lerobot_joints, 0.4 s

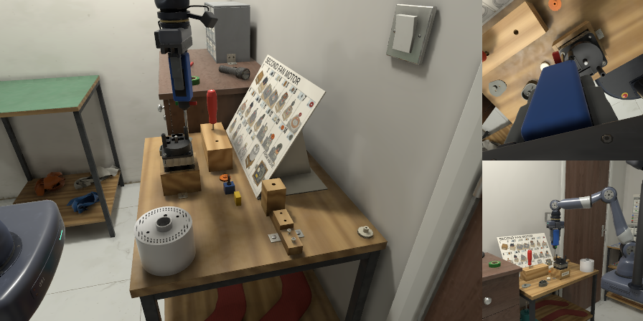R joints -35 30 66 0 83 51, 464 279 268, 0 0 -100, -29 -96 0, 42. Torso joints 476. Base. Camera 435 -463 468, 20 85 -50, 97 -23 -1
{"j1.pos": -34.6, "j2.pos": 30.4, "j3.pos": 66.2, "j4.pos": 0.0, "j5.pos": 83.1, "j6.pos": 51.2, "grip.pos": 38, "t1.pos": 476.2, "forward.pos": 0.0, "left.pos": 0.0, "turn_left.pos": 0.0}

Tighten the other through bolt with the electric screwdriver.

{"j1.pos": -34.6, "j2.pos": 30.5, "j3.pos": 67.3, "j4.pos": 0.0, "j5.pos": 81.6, "j6.pos": 51.6, "grip.pos": 29, "t1.pos": 476.1, "forward.pos": 0.0, "left.pos": 0.2, "turn_left.pos": 0.0}
